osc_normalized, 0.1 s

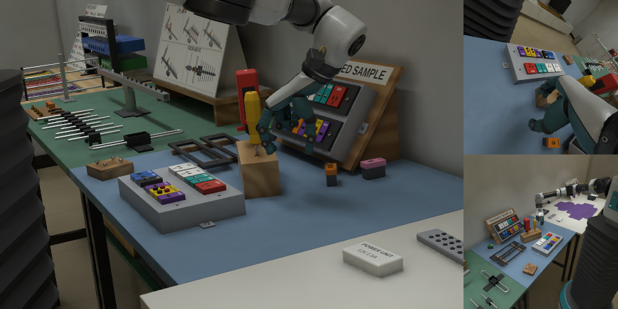R 291 -552 109, -1 1 -100, 28 96 0, 56, tips 15 11 124, 24 82 125, 6 83 125, -10 40 66, -22 39 59. Base. Camera -1062 -642 455, 96 14 -25, 12 -99 -10

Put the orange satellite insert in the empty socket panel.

[0.068, -0.044, -0.009, -0.013, -0.003, -0.208, -0.18, 0.000, 0.000, 0.000, 0.000, 0.000, 0.000, 0.000, 0.000, 0.000, 0.000, 0.000, 0.000, 0.000, 0.000, 0.000, 0.000, 0.000, 0.000]
